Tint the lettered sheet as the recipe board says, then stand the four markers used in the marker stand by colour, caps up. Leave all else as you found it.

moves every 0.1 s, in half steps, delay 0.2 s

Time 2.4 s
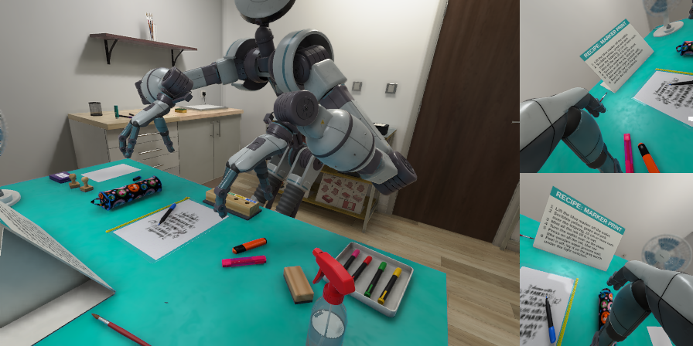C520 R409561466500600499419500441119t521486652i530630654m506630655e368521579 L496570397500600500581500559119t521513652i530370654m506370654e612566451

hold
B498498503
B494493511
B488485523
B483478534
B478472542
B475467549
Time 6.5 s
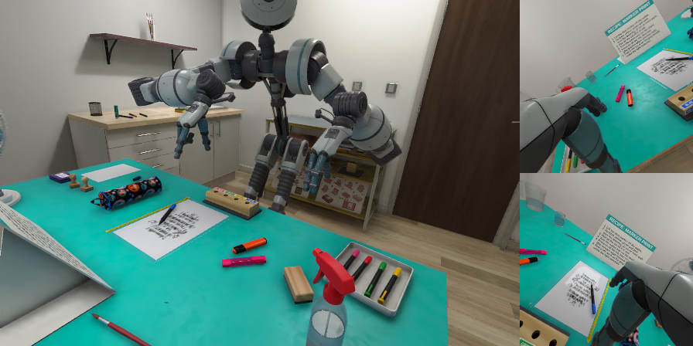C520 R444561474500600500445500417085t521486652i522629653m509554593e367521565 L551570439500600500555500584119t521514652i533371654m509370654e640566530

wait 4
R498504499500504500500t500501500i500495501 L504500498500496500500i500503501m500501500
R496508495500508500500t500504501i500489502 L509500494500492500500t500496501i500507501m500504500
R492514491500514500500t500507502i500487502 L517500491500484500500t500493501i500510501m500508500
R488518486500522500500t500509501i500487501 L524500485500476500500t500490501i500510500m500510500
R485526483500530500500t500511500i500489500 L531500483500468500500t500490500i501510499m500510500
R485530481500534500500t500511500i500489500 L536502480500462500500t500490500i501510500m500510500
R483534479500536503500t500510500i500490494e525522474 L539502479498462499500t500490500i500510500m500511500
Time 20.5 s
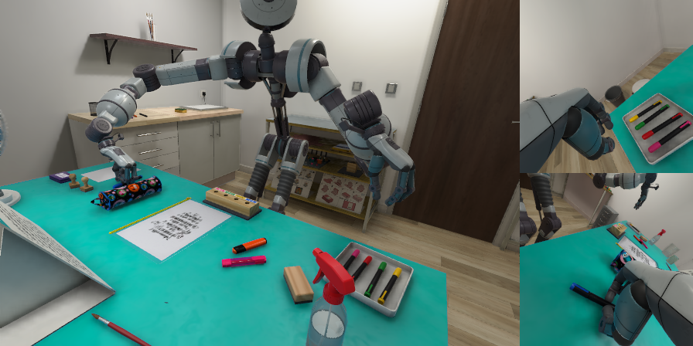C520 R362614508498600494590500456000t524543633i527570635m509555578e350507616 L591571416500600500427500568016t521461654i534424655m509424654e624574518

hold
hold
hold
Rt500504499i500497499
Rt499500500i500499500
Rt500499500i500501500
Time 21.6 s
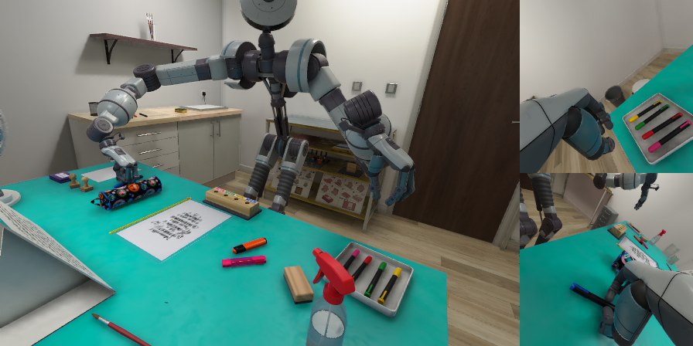C520 R362614508498600494590499456003t524540634i527572635m509555578e350507617 L591571416500600500427500568016t521461654i534424655m509424654e624574518

Ri499511500m500498509
Rt500497499i499505500m500498509
Rm500500507
Rm500501505
Rt500501500
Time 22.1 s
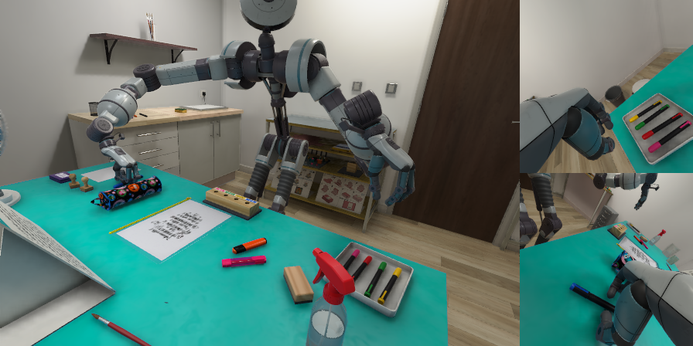C520 R362614508498600494590499456015t524533633i526583635m509553589e350507617 L591571416500600500427500568016t521461654i534424655m509424654e624574518

hold
Rm500500501
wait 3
R500492500
R500480500
R500458500
R500436500e495468516
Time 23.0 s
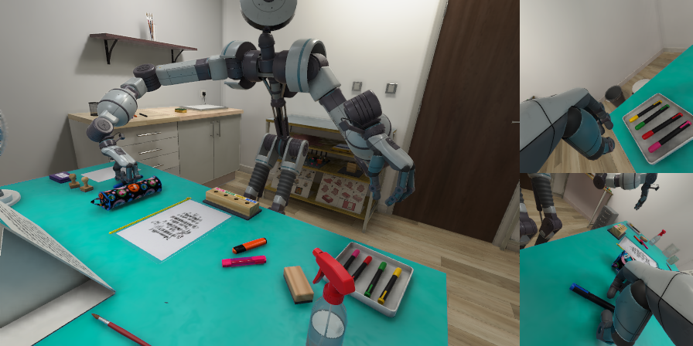C520 R362613509498600494590499456014t524534633i526583635m509554593e350506618 L591571416500600500427500568016t521461654i534424655m509424654e624574518

R501424498e495464516
R500424500e495462516
R500438500
R498456499
R498478499
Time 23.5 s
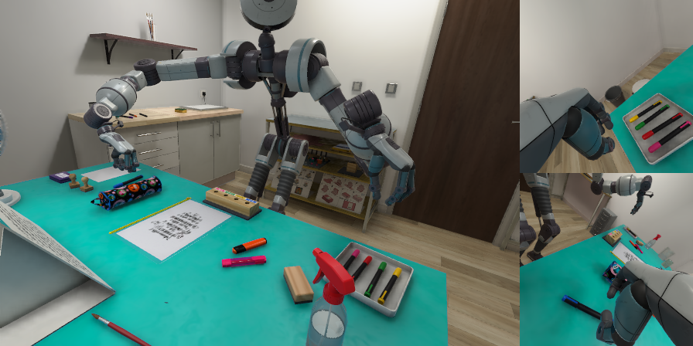C520 R362596509497600494590500456014t524534633i526583635m509554593e349498622 L591571416500600500427500568016t521461654i534424655m509424654e624574518

R500492500
hold
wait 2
Rt500499502i500502503m500500501
Rt501492510i500511512m499502514
Rt501475519i502528519m498517540
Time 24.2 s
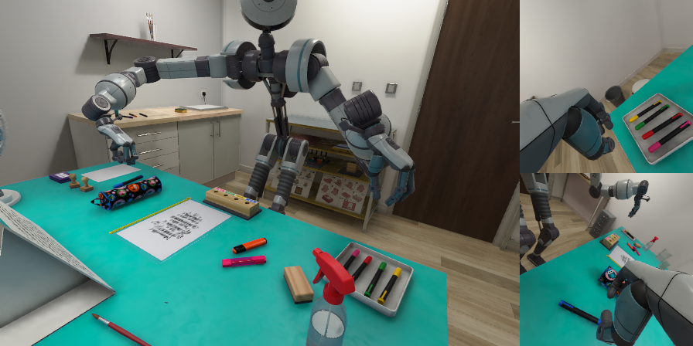C520 R362591509498600494590499456016t524533634i525584637m509554594e349497623 L591571416500600500427500568016t521461654i534424655m509424654e624574518

Rt502462517i503539514m499553556
Rt500464508i506533505m501569544
Rt497477500i507517499m502554520
Rt496490498m502529502
Rt497496499m501511499
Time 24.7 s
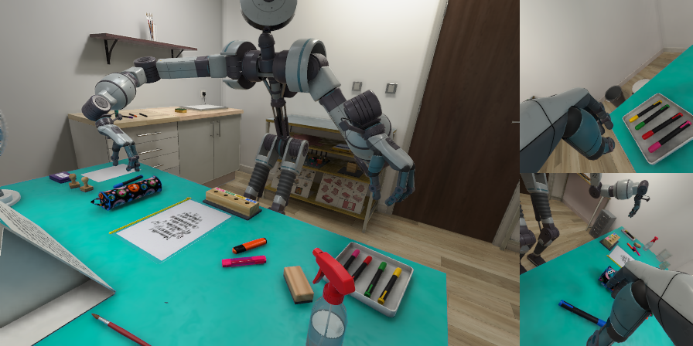C520 R362591509498600494590499456114t524490653i531629654m508619655e349497623 L591571416500600500427500568016t521461654i534424655m509424654e624574518

Ri501501500
hold
hold
R504492495500502500500t500501500i500497501m500499500 L499508492
R510482490498504499500t500504501i500493501m500495500 L496518479500498500500
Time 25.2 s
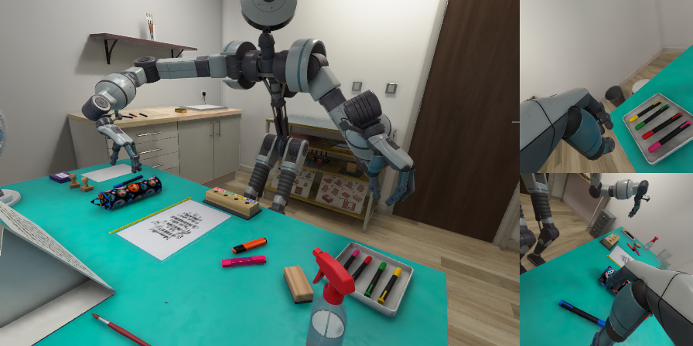C520 R362591509498600494590499456119t521486652i534630654m509630654e349497623 L591571416500600500427500568016t521461654i534424655m509424654e624574518

R526472479496510495500t500507501i500491501m500492500 L493534460500496500500
R543470467495516494500t500509501i500490500m500490500 L492548441500494500500
R559474452494522491500t500510500i500490499m500490500e499492494 L492564428500492500500
R572480442493526490500t500510500i500490500m500489500e500496487 L490574424498492499500
R581490436490530487500t500511500i500490500m500489500e500502480 L491576433498492499500
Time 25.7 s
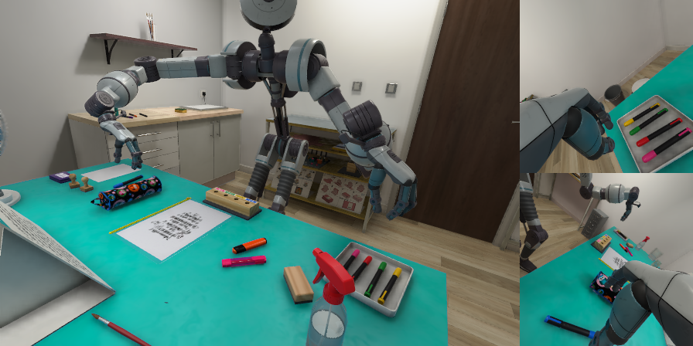C520 R373584500502600491583493444097t522498653i534614654m509617654e348496623 L589583403500600501424500565016t522460654i534424655m509424654e619575512

R586498437487532487500t500511500i500490500m500489500e500506480 L493570447
R586502437487532487500t500511500i500489500m500489500e501506473 L496552466497496500500
R587500436487532487500t500511500i500489500m500489500e501500463 L499532482
R585500434489532489500t500511500i500489500m500489500e502488448 L500514493
R583502438489530489500t500510500i500489500m500489500e503468434
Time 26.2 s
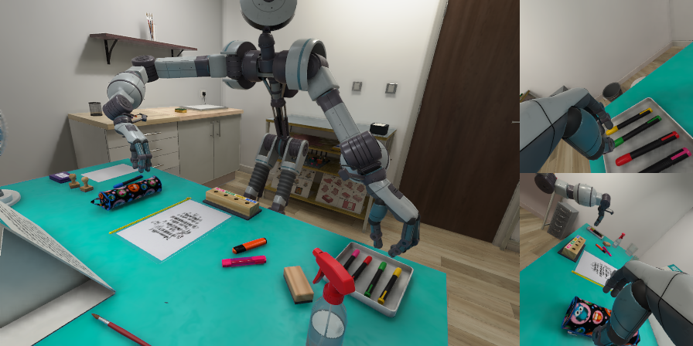C520 R392584484508598481565481426067t522513653i534599655m509601654e348496615 L587596392500600500421500562016t522460654i534424655m509424654e613577508

R564500453489522491500t500509500i500489500m500489500
R542500472492514494500t500509500i500495500m500489500
R527500481495512496500t500509500i500495500m500495500e506448452
R532500484495508496500t500504500i500499500m500499500e506484466
R532500481495508496500t500503499i500495499m500498499e500548503
